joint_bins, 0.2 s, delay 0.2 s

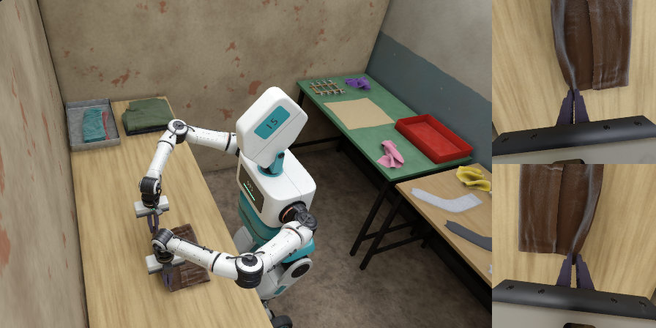R joints 104 26 -107 85 -76 81 -32, 508 -128 863, -2 0 -100, 100 -5 -2, 10. L joints 100 25 -103 79 102 -84 -41, 528 133 863, -2 0 -100, -100 5 2, 4. Torso joints 280. Base. Camera 717 876 2134, -39 -64 -66, -89 43 11

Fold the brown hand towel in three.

136 138 127 162 116 122 154 11 134 142 128 163 118 134 151 0 128 128 128 128
